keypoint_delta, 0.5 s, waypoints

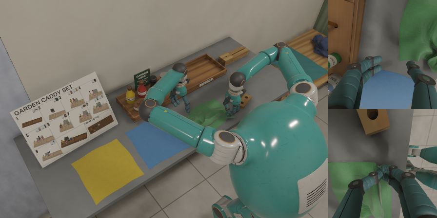R 343 1226 1082, -1 100 0, 60 0 -80, 0, tips 0 -6 146, 12 5 146, -12 4 148. L 71 1183 1101, 0 100 1, 75 0 -67, 56, tips 0 65 148, 12 -8 146, -12 -8 146. Base. Camera 2074, 0 74 67, 100 0 0

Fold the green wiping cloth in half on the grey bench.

Rt500532478i500477486m500472483 L500519501508500493491500508t500512497i500501500m500500500 B500500500
